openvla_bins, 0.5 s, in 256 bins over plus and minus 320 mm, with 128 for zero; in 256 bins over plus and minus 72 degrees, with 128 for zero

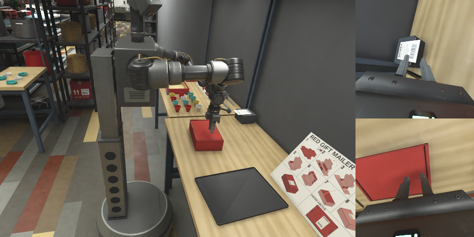R 202 65 1281, -5 88 48, 15 48 -86, 28. L 409 -92 1629, 73 68 1, -67 72 21, 30. Base. Camera 787, 6 -88 -48

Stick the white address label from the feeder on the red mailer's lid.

128 128 128 128 128 128 65 142 140 128 128 128 128 70 128 128 128
